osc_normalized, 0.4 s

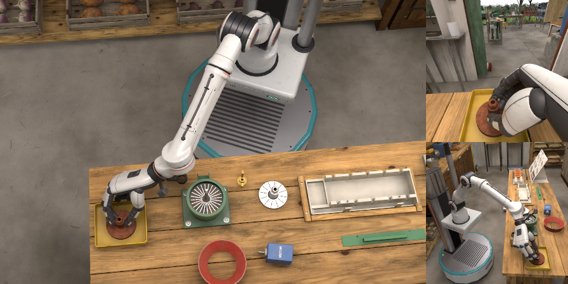R 854 -222 45, 60 0 -80, 8 -100 6, 18, tips 22 47 176, 34 88 178, 8 85 177, -14 61 79, -31 59 72. Base. Camera 1255 158 1764, -39 -10 -91, -30 95 3

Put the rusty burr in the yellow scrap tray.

[-0.001, 0.000, -0.017, 0.000, 0.000, 0.000, 0.70, -0.030, -0.173, 0.057, 0.016, 0.103, 0.035, 0.002, 0.064, 0.023, 0.000, 0.000, 0.000, 0.000, 0.000, 0.000, 0.000, 0.000, 0.000]
